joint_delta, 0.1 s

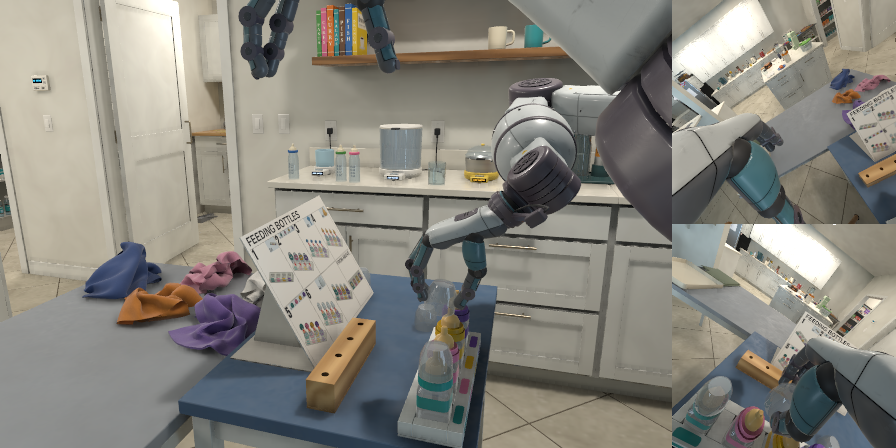R joints 120 42 -107 135 38 -87 103, 603 -64 192, 16 -2 -99, 99 -7 16, 42, tips 21 25 153, 30 87 155, 6 88 154. L joints 121 46 -56 104 72 -104 49, 715 213 569, 0 0 -100, -100 0 0, 119, tips 22 14 152, 30 -130 154, 6 -130 154. Torso joints 463. Base. Camera 529 785 535, 29 -93 -25, -96 -29 -2

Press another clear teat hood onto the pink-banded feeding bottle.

R490478493506487490520485t501518497i499488498m500494499 L501499500500500499501500 B500500500
